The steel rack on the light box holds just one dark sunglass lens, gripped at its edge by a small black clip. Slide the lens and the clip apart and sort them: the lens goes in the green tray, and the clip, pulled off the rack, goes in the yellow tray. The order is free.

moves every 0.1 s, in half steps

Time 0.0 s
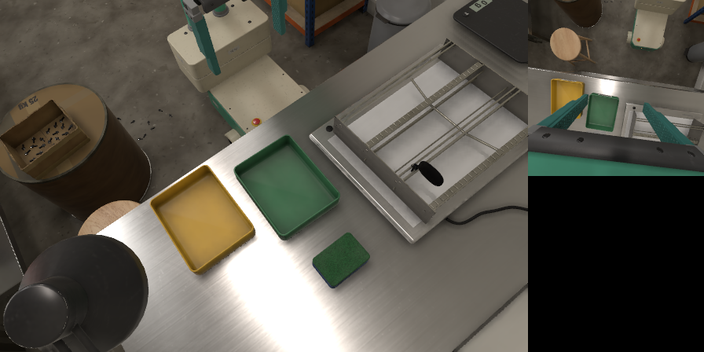C563 R482623373500600500581500558128e553572436

R500500500500500500460
R510502495498500499460
R526504485498500499460
R542506475497500497460
R557510467497500497460
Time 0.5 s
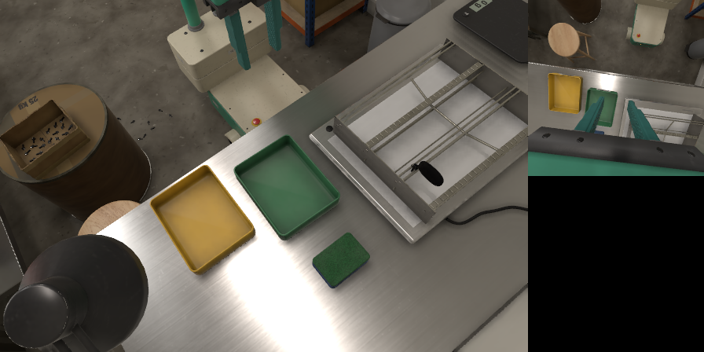C563 R489624369502600498581500558046e554573437

R572514458497500497471e518510515
R583514452494500498500e518510515
R585512452494500498500e515512513
R588514451495500496500e512512510
R587516450495500496500e509512505
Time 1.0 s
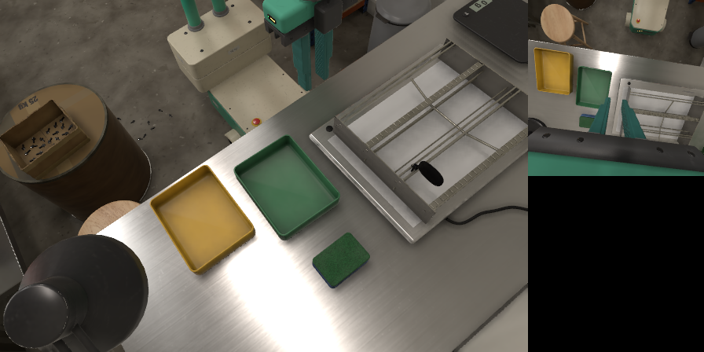C563 R512628356503600495581500558026e559577441

R587516450495500496500e506512502
R587518450495500496500e503512500
R585518449495500496500e501512496
R585520449495500496500e498514493
R585522449494500495500e495514490
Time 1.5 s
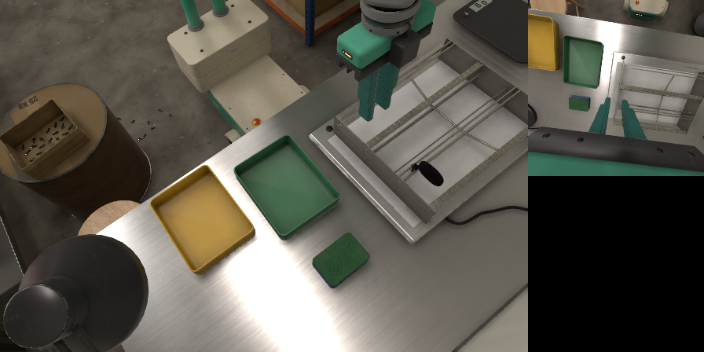C563 R537633343506600492581500558026e559581440

R584528450e493516486
R582532449495500496500e490520484
R574536453494500495500e489522483
R562538458494500495500e490522484
R547538469e492522488
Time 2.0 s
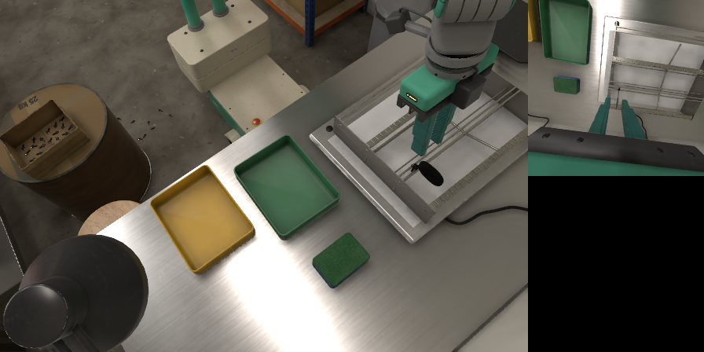C563 R555642331508599489582500558026e556586435

R531534479497500497500e496520492
R514528486e498514496
R505518494
R501508496
hold
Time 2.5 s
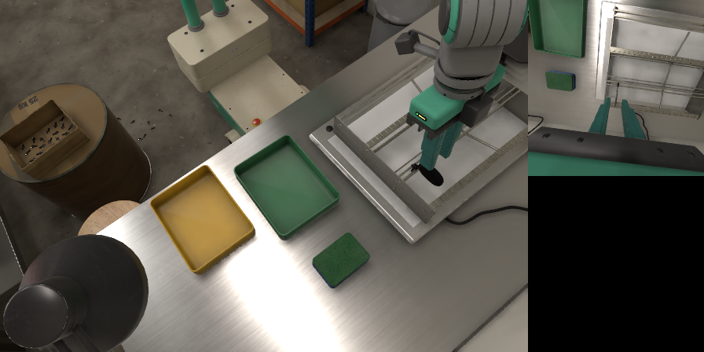C563 R560648328509599488582500558026e555590433

R502500501
R500498503
R496500499
R495500496
R500504497
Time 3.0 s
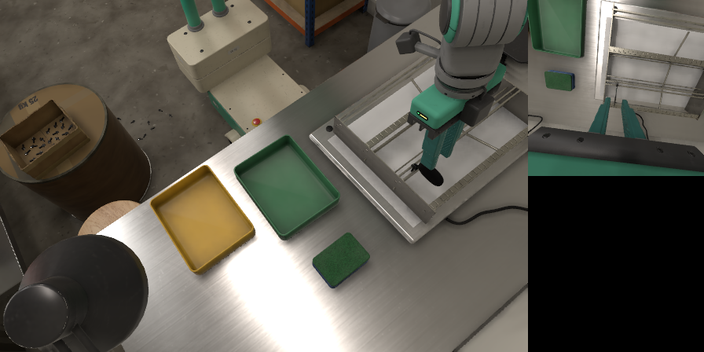C563 R561649328509599488581500558026e555590433

R503520497
R504536495
R510546495
R511546496
R505534497
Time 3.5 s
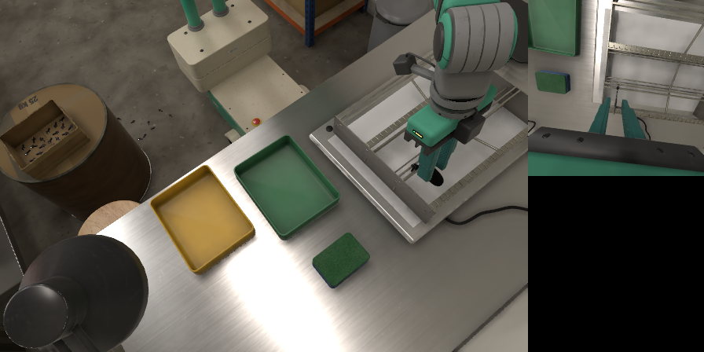C563 R561658327509599488582500558026e554596432

R504520498
hold
R500502500
R498500499500500500474
hold
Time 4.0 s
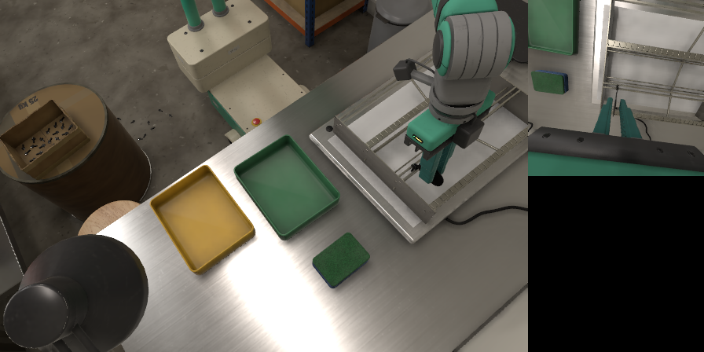C563 R562661326509599488581500558004e554597432

hold
hold
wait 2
R501498498
R504496495
R506492490
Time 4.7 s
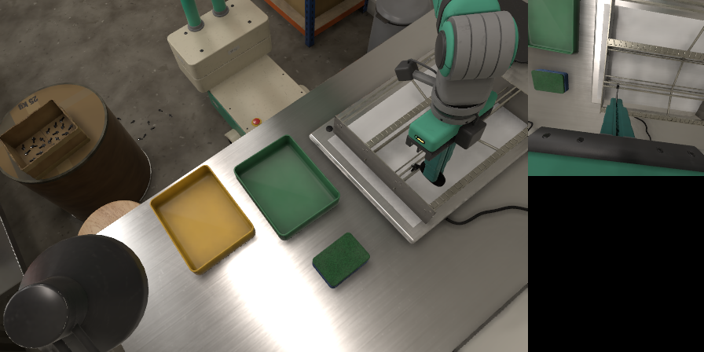C563 R562660326509599488581500558002e554597431

R509488486
R509480486
R509472489
R504472493e491478495
R503478497
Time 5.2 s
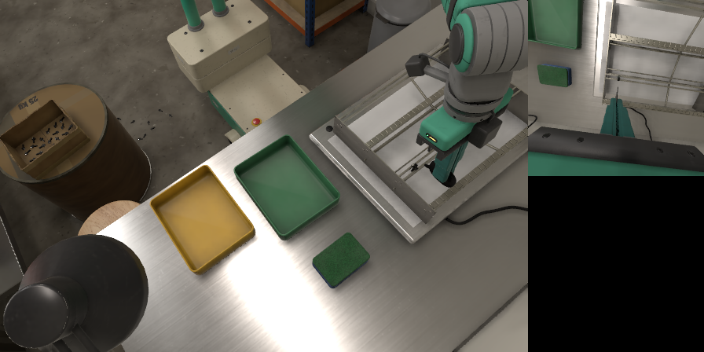C563 R564655323509599488581500558002e550594428

R501488498
hold
hold
R483500504
R462498507
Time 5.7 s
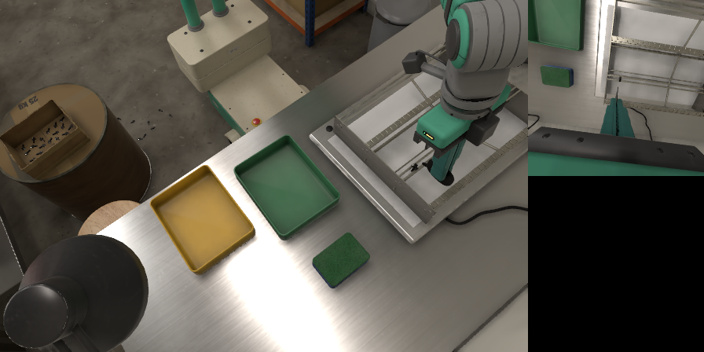C563 R563653323509599488581500558002e550593428

R443496509497500503500
R424496512495500509500
R409500512492500512500e525506523
R399500514491500514500e523508522
R395504516491500514500e520514520
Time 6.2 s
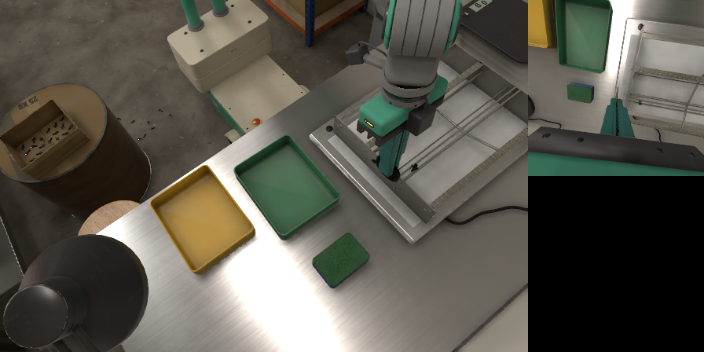C563 R538653327502598481581510558002e556594434

R395508516491500516500e517520514
R396514514491500516500
R399520514491500516500
R399530514491502516500
R403538512490502515500e505540504
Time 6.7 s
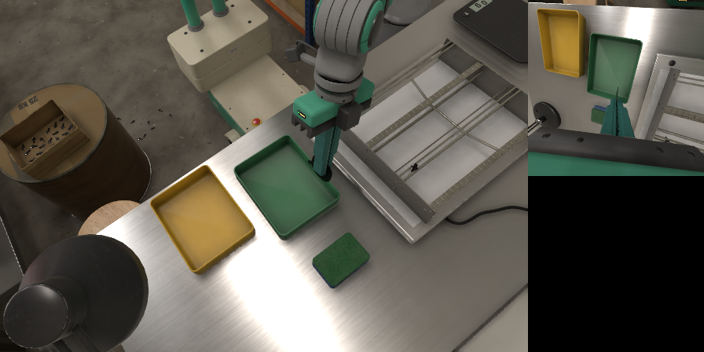C563 R510659330489595472579526556002e559602437

R412552512491500514500e503544505
R423562511491500514500e504556508
R442570506490500515500e507566514
R462568502490500515500e507566519
R479558500494500510500
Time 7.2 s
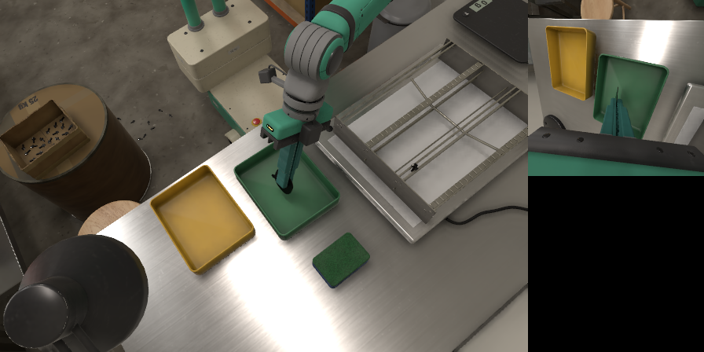C563 R493676332477591464574540553002e560617439

R490544502495500506500
R497528500
R500516500
hold
hold
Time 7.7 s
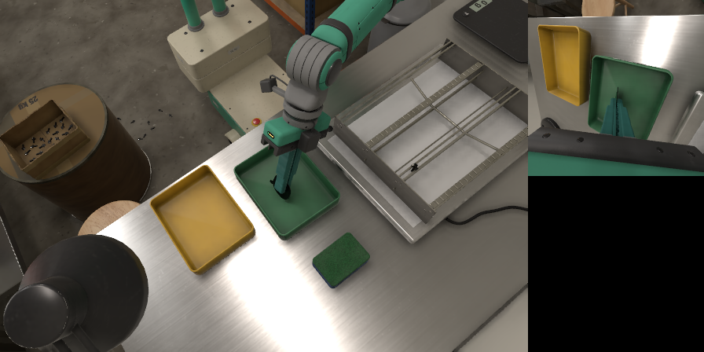C563 R492682332475589463574542553002e561624441

hold
R500500500
R500500500500500500524
hold
hold
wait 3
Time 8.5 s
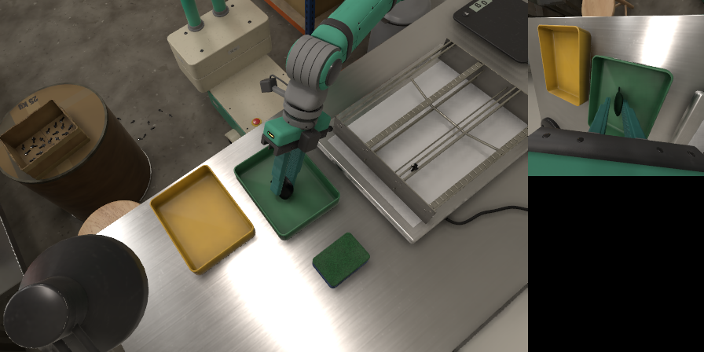C563 R492682332475589463574542553026e561624441

R509498505
R518494513
R523484517
R523470517e519480518
R524450515503500500500e517464511
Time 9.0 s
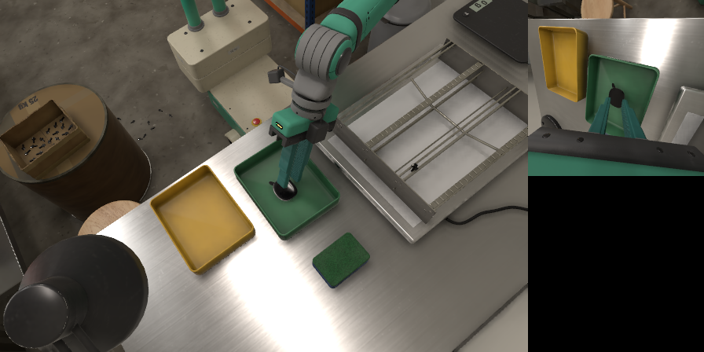C563 R497678336476589462574542553026e564622445

R521434512504502498500e510454501
R531422510511502493500e504438493
R543414511515500489500e497426485
R556416508517502489500e493424484
R568426503517502489500e490430487
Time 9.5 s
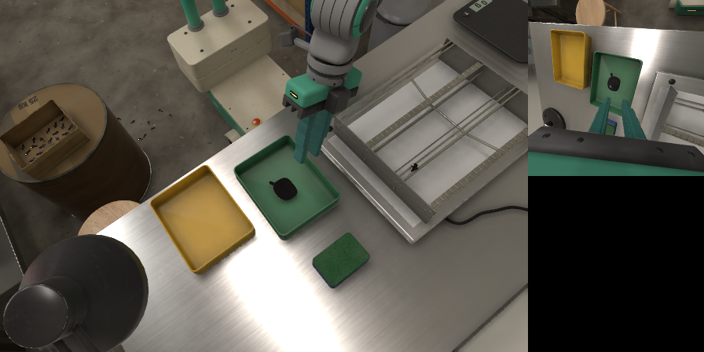C563 R508657339481594472577532556026e565605444

R581442497517502489500e488442487
R592456494517502489500e484452484
R600476487516500487500e480464480
R602492484516500487500e475474474
R602504484516502487500e470480470
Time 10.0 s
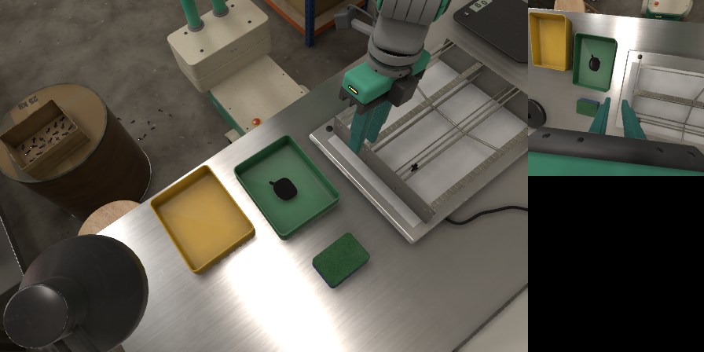C563 R533647337491599488580515558026e560593439

R601512483516502487500e464486465
R591522485514500486500e461494462
R577532489513500488500
R553536490
R531536492
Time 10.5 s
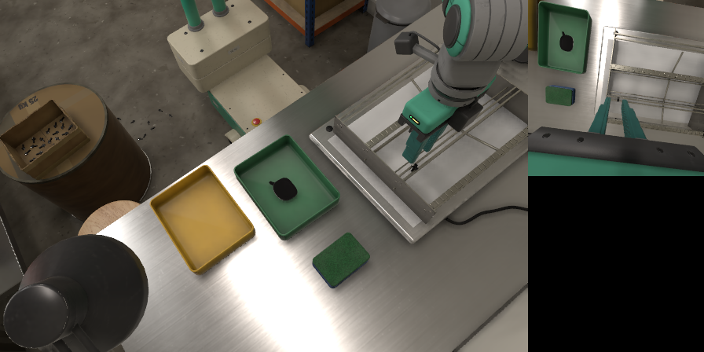C563 R555653333499600500581501558026e551592429

R515528497
R504518498
hold
hold
hold
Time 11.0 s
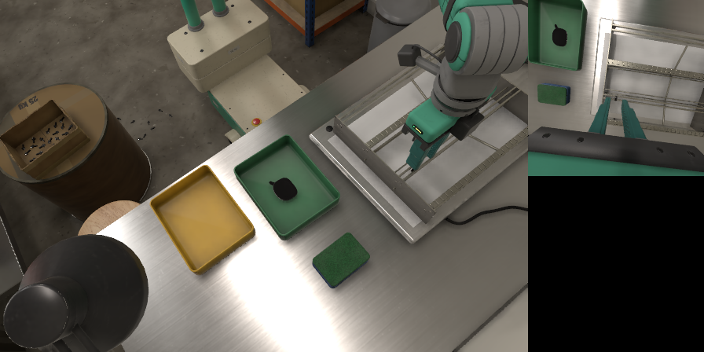C563 R557657333500600500581500558026e551595429

R500514500
R500528500
R500534500
R500530497
R500522497
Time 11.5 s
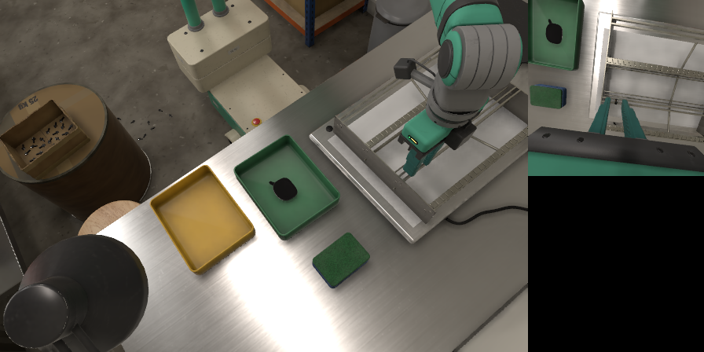C563 R557664332500600500581500558026e552599429

R500514500
R500506503
hold
R498500499
R498500499500500500474
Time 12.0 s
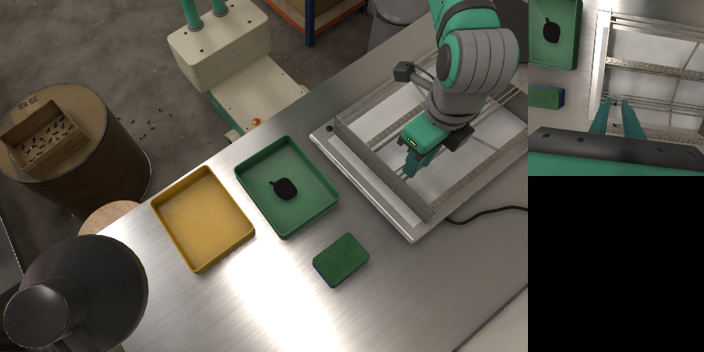C563 R557666333500600500581500558026e552600430

R498500499
hold
hold
hold
hold
R500498500491500514500e523502522
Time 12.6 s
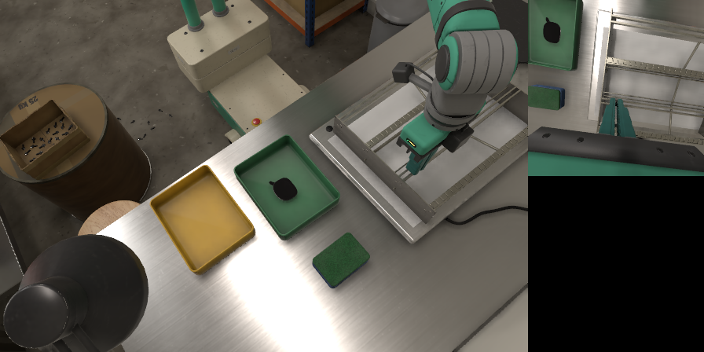C563 R557666333499600499581501558005e552600429

R500496500481500526500
R504494501478500529500
R502494501481500529500
R502484501487500518500
R502474501
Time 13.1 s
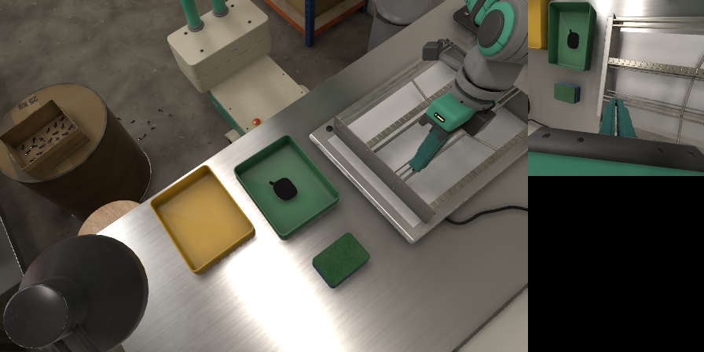C563 R558663333478596484578528556005e562605440

R500472500
R499478502
R502488501
R504496501
R503498500
